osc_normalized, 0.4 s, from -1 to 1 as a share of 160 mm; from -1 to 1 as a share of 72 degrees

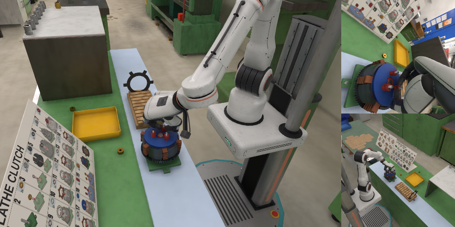R 442 58 941, -27 -36 -89, 82 -57 -2, 2, tips 25 50 154, 26 81 157, 9 65 89, -15 61 80, -31 60 72. Base. Camera 642 705 1498, -26 -77 -59, -95 30 4

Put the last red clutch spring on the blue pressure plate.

[0.000, 0.000, 0.000, 0.000, 0.000, 0.000, 0.92, 0.004, -0.045, 0.013, -0.009, 0.046, 0.012, 0.000, 0.000, 0.000, 0.000, 0.000, 0.000, 0.000, 0.000, 0.000, 0.000, 0.000, 0.000]
